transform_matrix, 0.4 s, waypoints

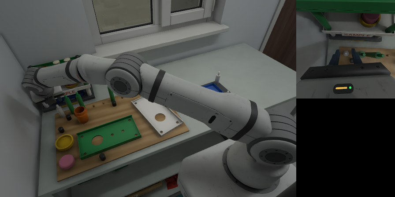R 655 577 116, 49 6 -87, 13 -99 1, 38. Base. Camera -70 375 674, 68 -25 -69, -38 -92 -5
matrix: 0.861 0.126 0.492 0.655 0.113 -0.992 0.057 0.577 0.495 0.007 -0.869 0.116; gripper: 0.038
base: 0.000 0.000 0.000

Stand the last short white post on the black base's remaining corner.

matrix: 0.857 0.126 0.499 0.654 0.114 -0.992 0.054 0.576 0.502 0.011 -0.865 0.061
